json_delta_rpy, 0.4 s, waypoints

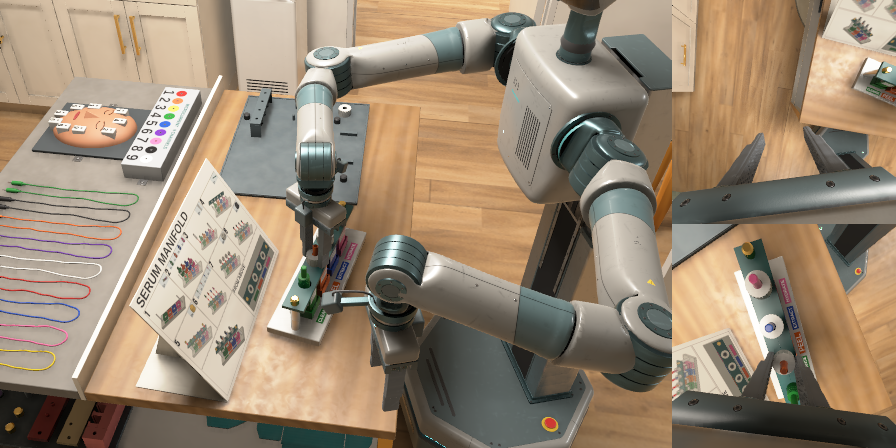R 589 89 122, 1 0 -100, -58 82 -1, 37. L 553 520 277, 0 0 -100, 0 -100 0, 71. Base. Camera 754 1086 1181, -15 -71 -69, -98 19 2

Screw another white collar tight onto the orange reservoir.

{"right": {"position": {"x": 0.4, "y": 0.0, "z": -0.8}, "rotation": {"roll": -0.1, "pitch": 0.1, "yaw": -0.7}, "grip": 0.39}, "left": {"position": {"x": 0.2, "y": 0.1, "z": -0.1}}, "base": {"forward": 0.1, "left": 0.0, "turn_left": 0.0}}
